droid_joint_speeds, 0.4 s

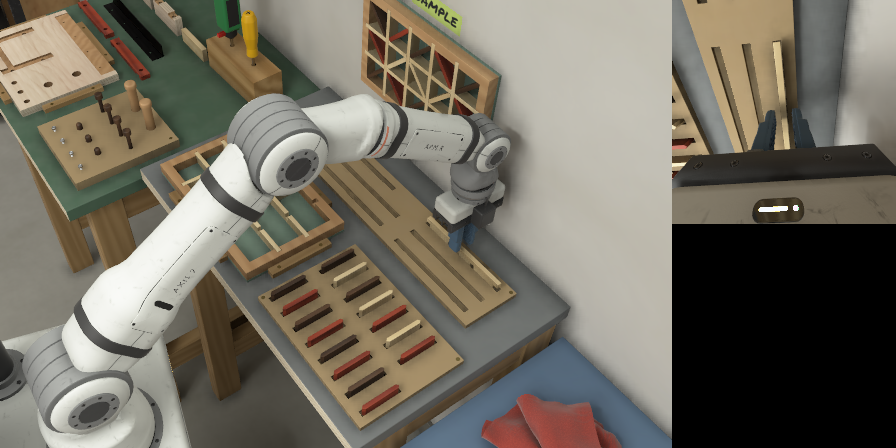R joints -12 45 76 0 59 87, 691 137 33, 0 0 -100, 96 26 0, 20. Torso joints 480. Camera 195 -602 1049, 23 62 -75, 94 -34 0

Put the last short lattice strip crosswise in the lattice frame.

[0.00, 0.03, 0.02, 0.00, -0.06, 0.00, 0.82, 0.000]
